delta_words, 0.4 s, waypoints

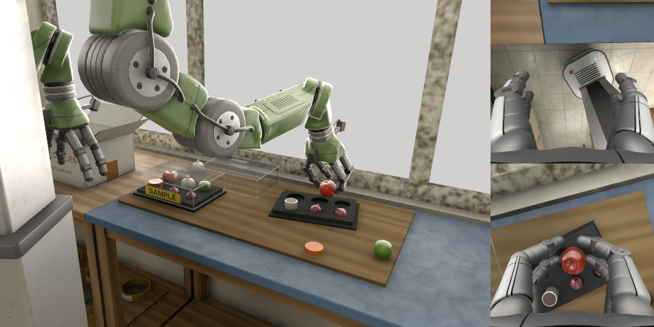R 228 374 944, 30 90 31, 73 -1 -69, 17, tips 18 -18 144, 18 15 143, -18 28 146, -18 -26 146. L -368 296 810, 5 100 1, 84 -3 -54, 126, tips 18 74 147, 18 -74 147, -18 -74 147, -18 74 147. Base. Camera 455, 1 33 94, 100 -2 0

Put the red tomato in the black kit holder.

R left 75 down 12 away 31 ccw 5t500500500i500500500m500486496r500513496 L right 0 tipaway 0 B500500500
